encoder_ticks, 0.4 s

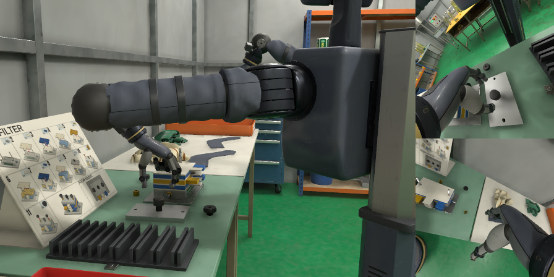R joints 93 39 -69 85 88 -84 19, 591 -151 291, -19 2 -98, 85 51 -16, 96, tips 15 -12 123, 21 106 124, 4 106 125, -13 107 122, -28 104 102. L joints 80 65 -89 99 122 -82 -91, 424 275 93, 0 0 -100, 52 86 0, 60, tips 15 -9 125, 24 -85 126, 6 -84 126, -10 -40 66, -21 -39 60. Torso joints 657. Base. Camera -499 791 398, 79 -59 -17, -59 -80 1
3105,2490,1260,3020,3051,1091,2260,96,15,-12,123,21,106,124,4,106,125,-13,107,122,-28,104,102,2955,2785,1038,3177,3432,1116,1007,60,15,-9,125,24,-85,126,6,-84,126,-10,-40,66,-21,-39,60,657,0,0,2048

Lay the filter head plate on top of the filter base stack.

3105,2489,1260,3019,3051,1091,2260,96,15,-12,123,21,106,124,4,106,125,-13,107,122,-28,104,102,2925,2777,1032,3162,3419,1136,986,36,15,-22,125,24,-73,126,6,-71,126,-10,-40,65,-21,-39,60,657,0,0,2048
